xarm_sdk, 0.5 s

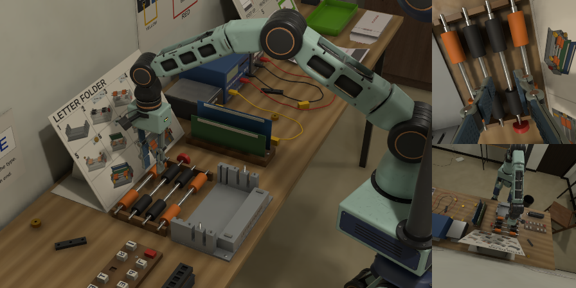R 599 281 123, 0 0 -100, 96 27 0, 33. Base. Camera -442 1146 1150, 56 -59 -58, -73 -68 0
arm.set_servo_cartesian([598.5, 280.7, 122.8, 179.8, -0.2, 105.8])
arm.set_gripper_position(200)
base.move(0.0, 0.0, 0.0)

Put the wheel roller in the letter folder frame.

arm.set_servo_cartesian([602.1, 271.6, 75.2, 179.8, -0.3, 105.8])
arm.set_gripper_position(204)
